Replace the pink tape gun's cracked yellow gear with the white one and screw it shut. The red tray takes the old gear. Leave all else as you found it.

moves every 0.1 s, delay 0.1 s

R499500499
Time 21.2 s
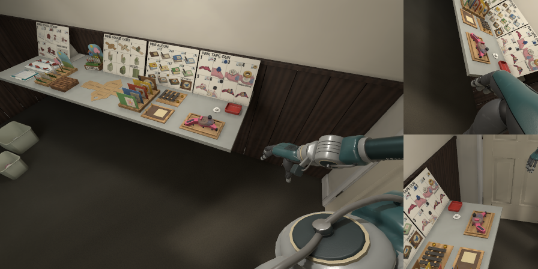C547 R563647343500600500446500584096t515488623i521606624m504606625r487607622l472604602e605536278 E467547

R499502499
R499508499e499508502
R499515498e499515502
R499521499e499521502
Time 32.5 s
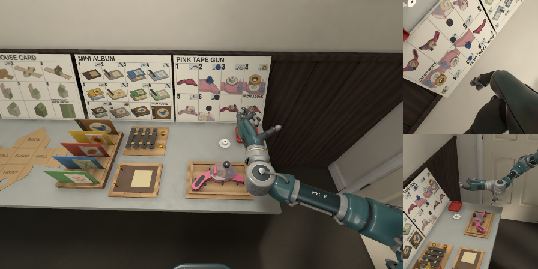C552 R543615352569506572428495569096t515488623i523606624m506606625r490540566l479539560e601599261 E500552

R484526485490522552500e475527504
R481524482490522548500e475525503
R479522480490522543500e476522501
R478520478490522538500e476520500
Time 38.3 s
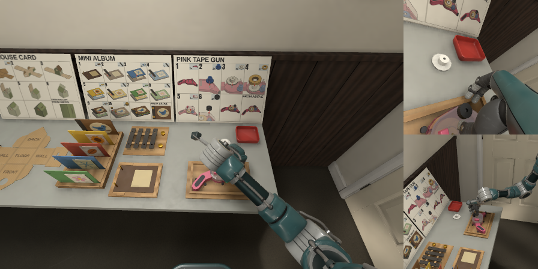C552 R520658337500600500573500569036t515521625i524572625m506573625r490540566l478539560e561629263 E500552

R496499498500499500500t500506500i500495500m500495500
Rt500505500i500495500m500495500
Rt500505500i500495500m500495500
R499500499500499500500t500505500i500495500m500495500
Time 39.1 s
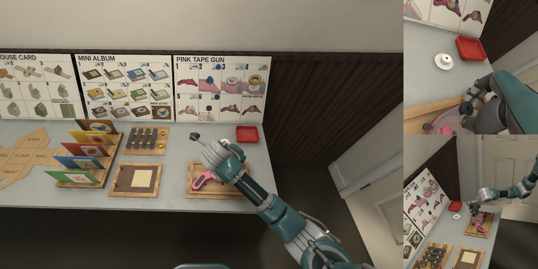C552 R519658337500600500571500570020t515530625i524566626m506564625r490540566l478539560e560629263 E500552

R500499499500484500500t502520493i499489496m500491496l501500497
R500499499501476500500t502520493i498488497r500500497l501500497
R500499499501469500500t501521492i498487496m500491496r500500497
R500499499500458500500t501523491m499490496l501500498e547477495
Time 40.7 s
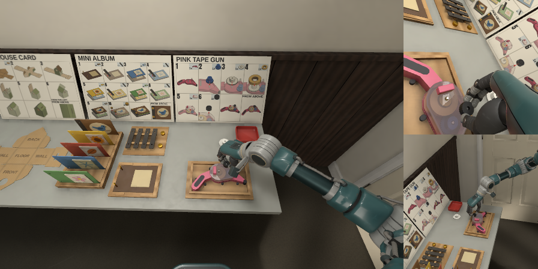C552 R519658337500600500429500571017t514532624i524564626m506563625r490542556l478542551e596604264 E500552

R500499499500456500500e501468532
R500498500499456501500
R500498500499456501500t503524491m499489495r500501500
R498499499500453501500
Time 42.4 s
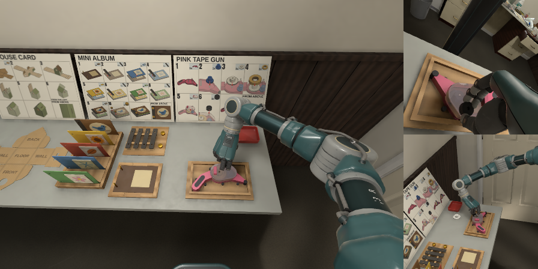C552 R519658337500600500464500407017t515532624i524564626m505562625r490543556l478542551e571591299 E500552

Rt500499500i499502500m499501500
R499499499500501500500t500499500i499502500m500502500
Rt500498500i500502500m500502500
Rt500493500i500506500m500507500r500499502l500499501
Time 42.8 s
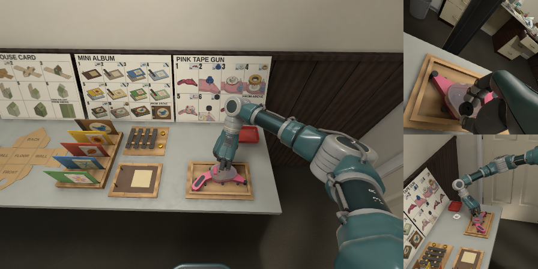C552 R519658337500600500464500407022t514529624i524567626m505565625r490543556l478542551e571591299 E500552

R499500499t500493500m501506500r500498503l500498504
Ri500503500r500497505l501497504
Rr500499506l501499505
R499499499500504499500
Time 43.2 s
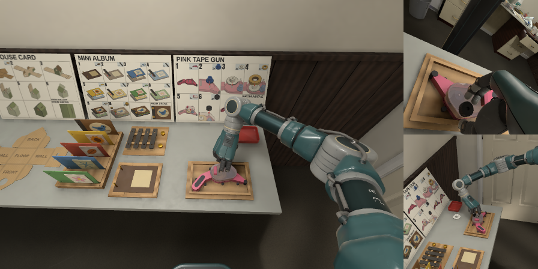C552 R519658337500600500464500407034t514522624i524572626m506571625r490540560l478539555e571591299 E500552

R499499499500525499500t501500500r500500504l501500503e516501490
R500500499500547500500r500500502l500500502
R502500498500558500500r500500502l500500502
R501499498500560500500e543502464
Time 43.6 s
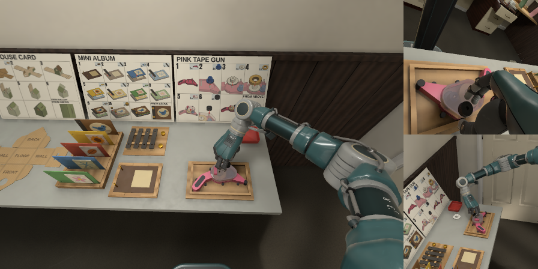C552 R520659337501600500426501433034t515522624i524571626m506571625r490541565l478539558e579592294 E500552

R499499499500559500500
R498499499500556501500
R498499499501551501500
R499499498501546501500e519502473
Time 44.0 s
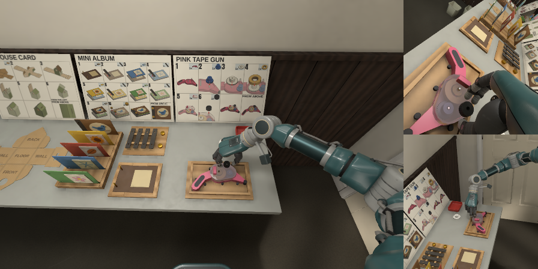C552 R519658337501600499401501510034t515522624i524571626m506571625r490541566l478539559e594592280 E500552

R498499498500541501500e509514473
R498499498500526501500
hold
hold
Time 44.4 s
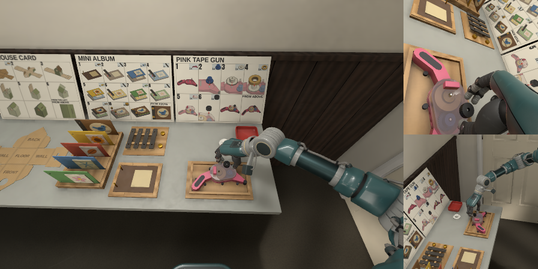C552 R519658337499600499416500555034t515522624i524571626m506571625r490541566l478539559e599595270 E500552

R499500500
R499500499501503499500e499506496
R498500498500519499500e494523483
R498500497500536499500e488536474
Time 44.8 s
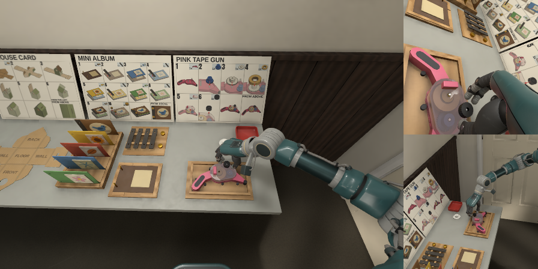C552 R519658337500600500419500559034t515522624i524571626m506571625r490541566l478539559e599596269 E500552

R499500498500545499500
R499499500500548499500
R498499501500549499500
R498500500501549499500
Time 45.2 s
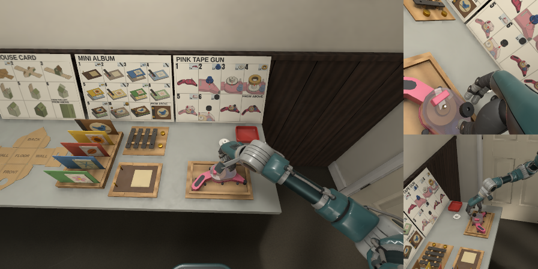C552 R519658337500600499473501596034t515522624i524571626m506571625r490541566l478539559e592611261 E500552

R498500499501549499500
R498500499500549499500
R498500500500549499500
R498500499500546499500
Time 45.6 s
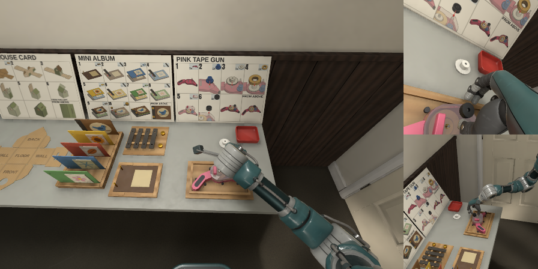C552 R519658337499600500543500590034t515522624i524571626m506571625r490541566l478539559e573625260 E500552

R498500499499530498500
R499499499499512498500
R500499499500503499500
Re502498503
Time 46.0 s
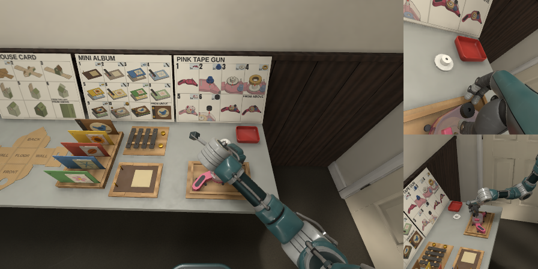C552 R520658337500600500572500569034t515522624i524571626m506571625r490541566l478539559e559630262 E500552

hold
hold
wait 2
Rt500505500i500494500m500496501
R499499499500499500500
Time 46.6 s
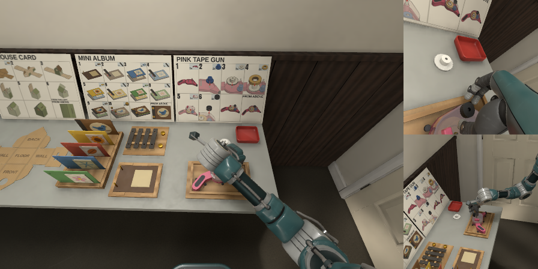C552 R519658337500600500573500569034t515522624i524571626m506571625r490541566l478539559e559630263 E500552

Rt500505500i500494500m500495500
R500500499500499500500t500504500i500493500m500494500
Rt500504500i500494500m500494500
Rt500504500i500493500m500499500
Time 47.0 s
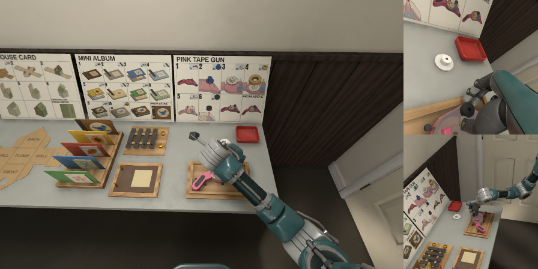C552 R519658337500600500572500570022t515528624i524564626m506566626r490541566l478539559e560630263 E500552

R499500498500499500500t500504499i499496499m500497499
Rt501514496i498492497m500493497r500500498l501500498
Rt502523492i497488495m499488495r500500497
R499500499500495500500t502524491i497486495m499487494l501500497
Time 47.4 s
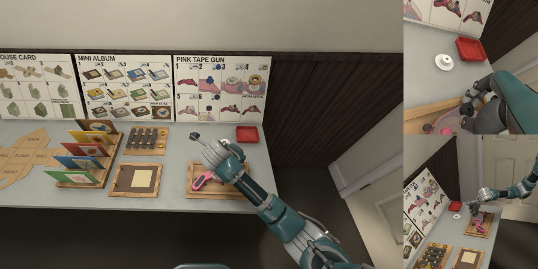C552 R519658337500600500571500570019t516529624i524562626m506564626r490541565l478539559e560630262 E500552

R499500499500475500500t502525491i497485495m499486494r500500497
R500499498500453500500r500500497l501500498
R501499498500442500500t501524491l500500498e563471491
R500500498500440501500m501488495r500500497l500500498
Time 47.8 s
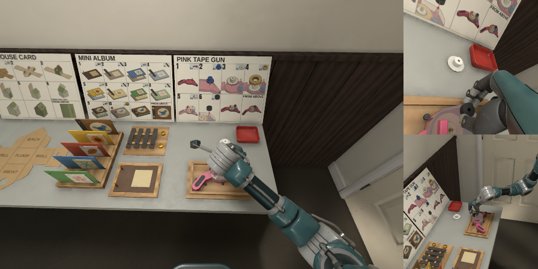C552 R519658337500600500542500591017t516530624i523562626m505563625r490541562l479539556e571626260 E500552

R500500498500440501500
R500500498500442501500i498485494r500501497l500501498
R500500499500447501500e534456516
R501500499500453502500e523459522
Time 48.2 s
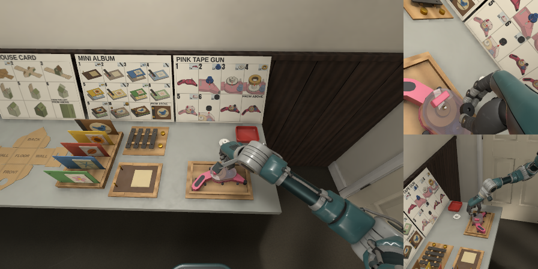C552 R519658337501600499457501590017t516531624i524562626m507563625r490541559l479540553e592610261 E500552

R501500499500455502500i498486495r500501498l500501498e515459527
R501500500500456501500e506463531
R501500501500457501500
R501500501500455500500
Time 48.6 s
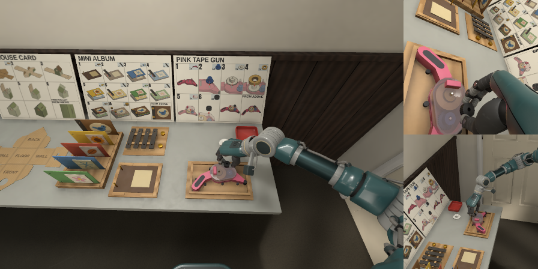C552 R519659337500600500410501543016t515530624i525561626m507563625r490542556l478541551e598594272 E500552

R500500500500450500500
R499500500500446501500e469501535
R499500500500442501500
R498500500500440500500
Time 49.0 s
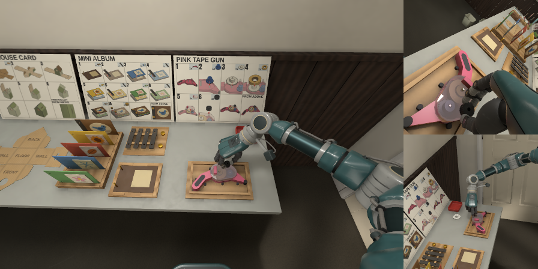C552 R520659337500600500404500473016t515531624i525561626m507563625r490542556l478541551e590593284 E500552

R498500500500439500500
R498500500500446500500e460492530
R498500500500469499500
R498500500500489499500t503525491i496486495r499501500
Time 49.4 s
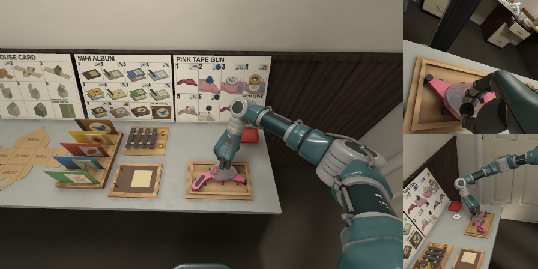C552 R520658337499600500457500410016t515531624i525561626m507563625r490542556l478541551e573591298 E500552

R499500499
hold
Rt502516495i498491497m499491497
Rt501504499i500498499m500498499
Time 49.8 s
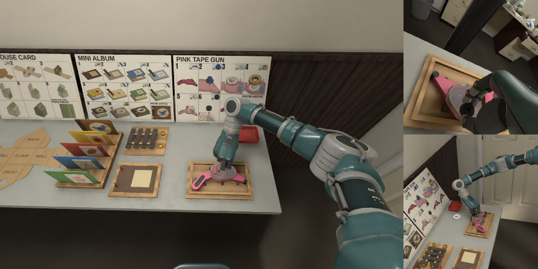C552 R520658337500600500465500406017t515530624i524561626m507563625r489543556l478541551e571590300 E500552

R499500499500501500500t500499500i500501500m500501500
Rt500499500i500501500m501502500
R499500499500501500500t500498500i500502500m500502500
Rt500498500i500502500m500502500
R499500499500508500500t500494500i500509500m500507500r500500502l500499501
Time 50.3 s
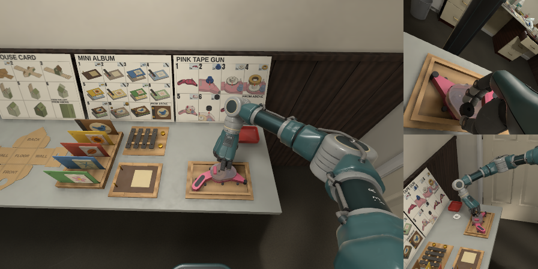C552 R520658337500600500464500407021t515528624i525563626m507566626r489543556l478541551e571590299 E500552

R500500499500530500500t500493500i499509500m500506500r500500504l501498505
R500500499500551500500t500496500i499506500r500499504l501498505
R501499498500559499500r501497504l501498504e543505466
R500499498500560500500r501498504l500500504
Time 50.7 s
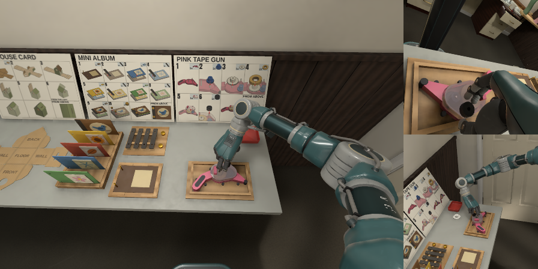C552 R520659337500600500430500428035t515522624i524571626m507572625r490542560l478539555e580593293 E500552

R499499499501558500500r500499504
R499499499501555500500m499500500l500501503
R499499499500550501500r500500502
R498499498500546501500r500500502e516503474
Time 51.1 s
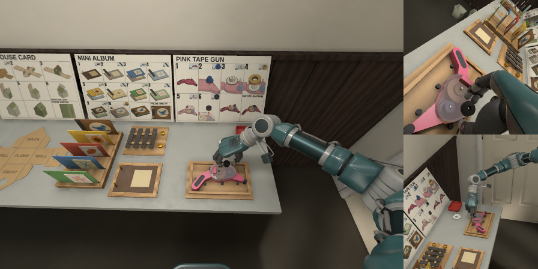C552 R520658337501600500400501505035t515522624i524572626m507572625r490540564l478539559e595592278 E500552

R497499498501544500500e506520470
R496499498501544500500e494538465
R498499498501546500500e481550463
R499500499500550499500e472550469
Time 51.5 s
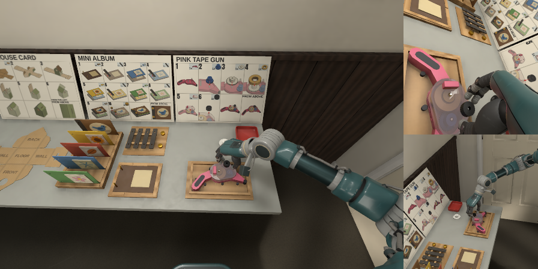C552 R519659337500600499425500566035t515522624i524572626m506572625r490540566l478540559e597601266 E500552

R499500500500556498500
R498499501501560498500
R498499500501561499500
R498499499500561499500
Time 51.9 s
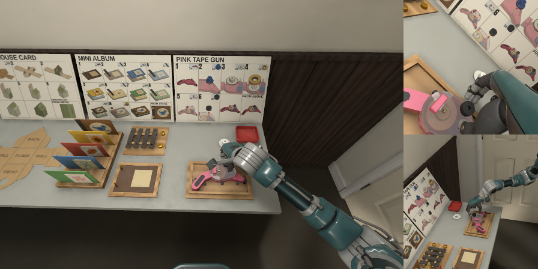C552 R519658337499600499495501600035t515522624i524572626m506572625r490540566l478540560e582621257 E500552

R499499499499561498500
R498499499499545498500e449514513
R497499499500521498500
hold
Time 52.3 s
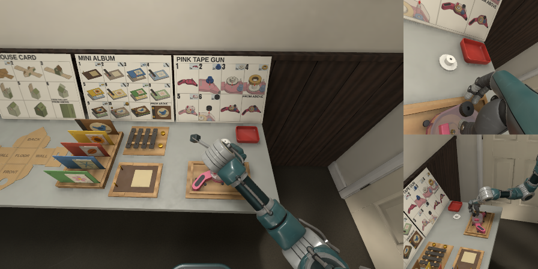C552 R519658337499600500569501572035t515522624i524572626m506572625r490540566l478540560e558632259 E500552

hold
Ri500498500m500499500
Rt500505500i500493500m500495500
R499500500
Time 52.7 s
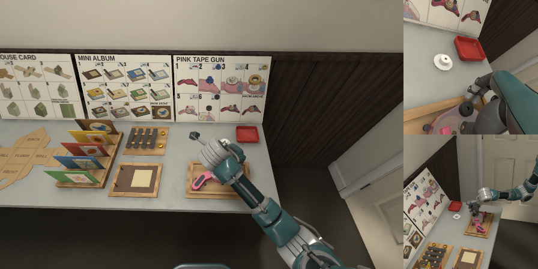C552 R519658337500600500572500569034t515522624i524571626m506572625r490540566l478540560e556632260 E500552

R499501500500499500500i500493500m500495500
Rt500504500i500493500m500495500
Rt500504500i500493499m500495500
R499500499500499500500t500504500i499499499m501495500
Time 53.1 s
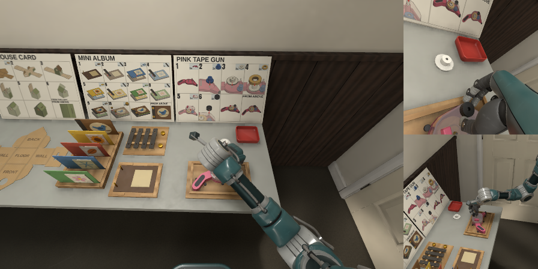C552 R519658337500600500572500570022t515527624i524564626m506566626r490540566l478540560e556632260 E500552

Rt500501500i499496499m500499500
Rt501510497i498492498m500496498r500500499l501500499
R499499499500499500500t502519494i498487497m499491496r500500497l501500497
R499500499500495500500t502522492i498486495m500490495
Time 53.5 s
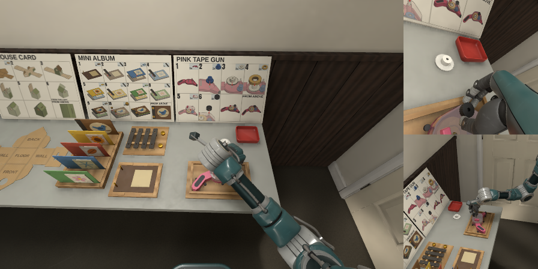C552 R519658337500600500571500570020t515528625i524562626m506564626r490540566l478540559e556632260 E500552

R500500499500475500500t502523492i498485495m500489495r500500497
R500499499500453500500r500500497l500500498e554483490
R500499498500442500500t503524491m499489495l501500498
R500499498500440501500t503526491i497486495m499488495r500500497l501501498
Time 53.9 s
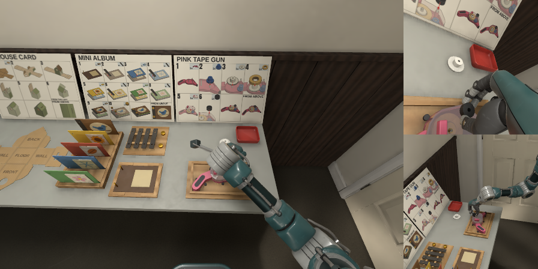C552 R519658338500600500542500591017t515529624i525560626m507562625r490540562l479540556e568629258 E500552

R500499499500440501500r500500497l500501498
R500500499501442501500t503525491i496485495l500500498
R501500499501446501500r500501497l500500498
R501500500500450502500e527457526
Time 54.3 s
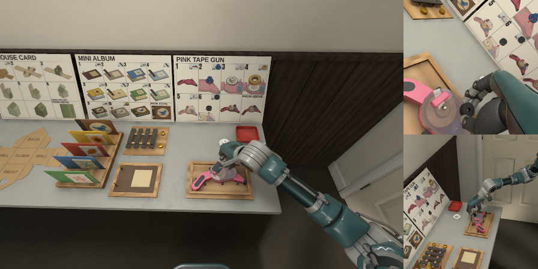C552 R519659337501600500457501590017t514530624i525560626m506562625r490540559l479540554e590614259 E500552

R500500500500452501500e519453535
R501500501500454501500t504525491r500501499l500501499e508461535
R502500501500456501500
R501500501500452500500
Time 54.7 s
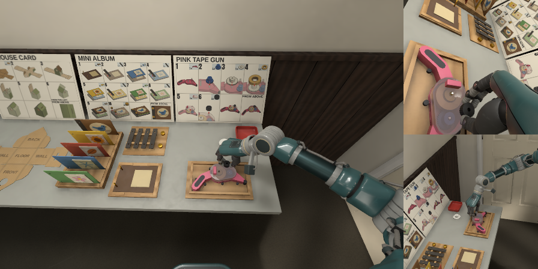C552 R519659337501600500408501539017t514530624i524560626m506562625r490541557l479541552e597596272 E500552

R500500501500446500500i497484494r499501499l500501499
R500500501500442500500
R499500501500440500500e460496540
R499500501500440500500
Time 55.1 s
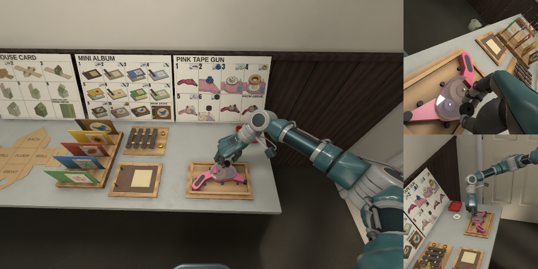C552 R519658337500600500406500465016t515530624i525561626m506562625r490542556l478542551e587596285 E500552

R499500501500440500500
R499500501500455500500
R498500501500478499500
hold
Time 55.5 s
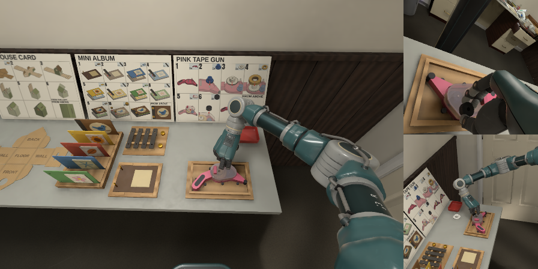C552 R520658337499600500460499408016t516530624i525561626m506562625r490542556l478542551e572593298 E500552

hold
R499500499500500500500
hold
hold
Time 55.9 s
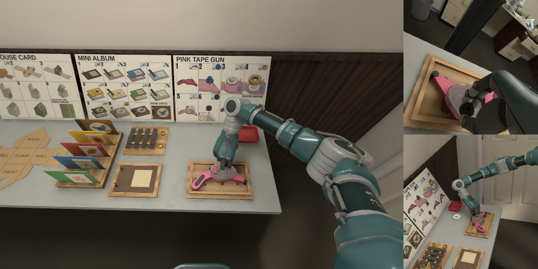C552 R520658337500600500465500406016t516530624i525561626m506562625r490542556l478542551e570593299 E500552

hold
R499499499
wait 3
R499500500t502522492i496485494m500491496r500501500
R499500501t501510498i498493498m500496499
R498500501501501500500t500499500i500501500m500501500r500499500
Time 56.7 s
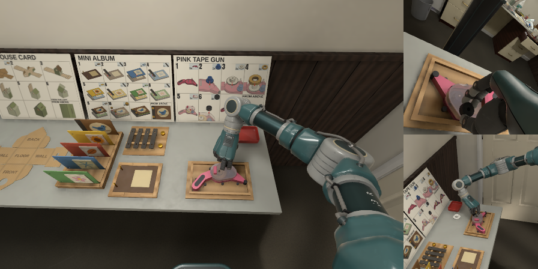C552 R520658337500600499465499406016t515530624i525561626m506562625r490543556l478542551e571593298 E500552

Rr500499500
R499500500500501500500t500498500i500501500m500501500
R499500500500505500500t500498500i500501500m500501500
R499500499500525500500t500496500i500503500m500503500
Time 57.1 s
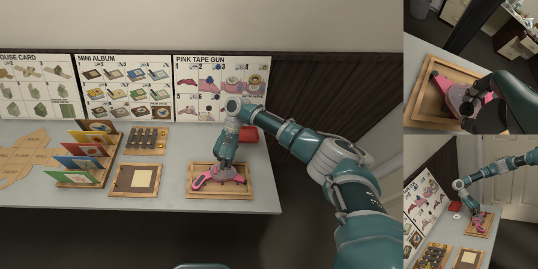C552 R519658338500600500463500407021t515528624i526564627m506564625r490542556l478542551e570593299 E500552

R500500499500547499500t500493500i499510498m500508499r500499502l500498503
R501500498500558499500t500495500i498510498m500506500r500499506l500499503e541507466
R501500498500560500500i498508498r500499505l501498506
R500499498500559501500i499501500l501499504
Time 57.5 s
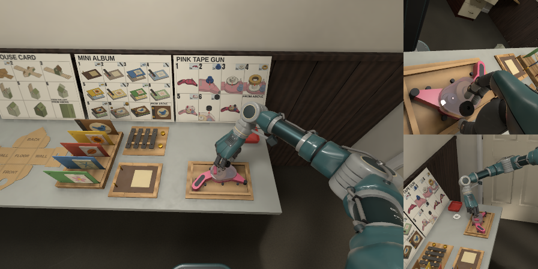C552 R520659337501600500413501451035t515522624i525573625m506570625r490541560l478541553e582596289 E500552

R499499498500556500500i500498500m500501500r500500502l500500503
R499499498501552500500i500497501r500500502l500500502
R498499498501548500500r500500502e518505470
R497499498501547500500r500500502e504524467
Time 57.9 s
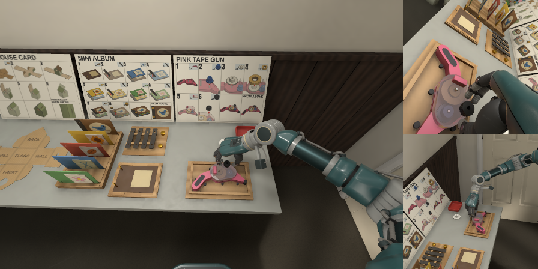C552 R520659337501600500404501529035t515522624i524572625m506571625r490541563l478540558e595596274 E500552

R496500498501548500500r500500502l500500501e489543461
R498500498500550500500r500500502e479546464
R499500498500554499500r500500502
R499500500500558498500l501499501
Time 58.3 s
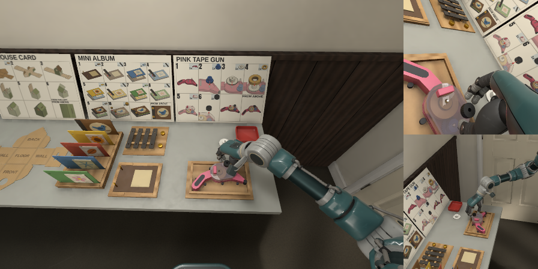C552 R519658337499600499447500585035t515522624i524572626m506572625r490540565l478540559e592610260 E500552

R498500500501560498500
R498500500501561498500
R499499500500561498500
R499499499500560498500
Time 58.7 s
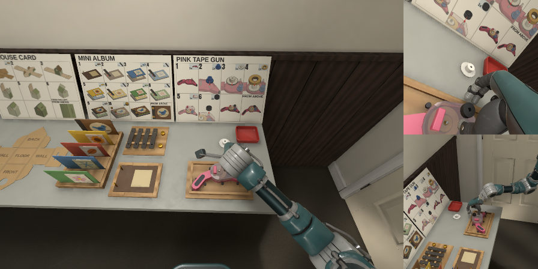C552 R519658338499600500532500595035t515522624i524572626m506572625r490540566l479539560e572627255 E500552

R498499498500541498500
R497500498499517499500
hold
R500500499500500499500
